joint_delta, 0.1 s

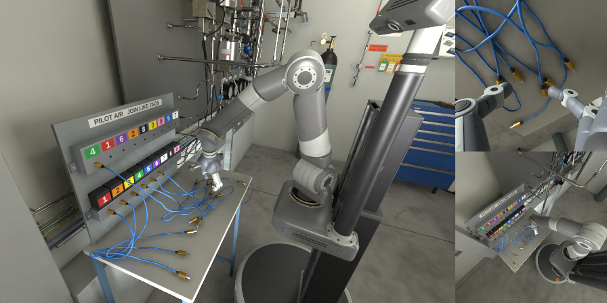R joints -56 17 -47 125 -13 47 30, 484 42 784, 8 -21 -98, 85 -51 17, 61, tips 0 -45 171, 30 125 157, 0 40 171, -30 124 157. Torso joints 561. Camera 97 750 1353, 36 -82 -45, -90 -43 6

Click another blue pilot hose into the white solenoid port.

R494503505506511512519482t500511486m500490489r500500500
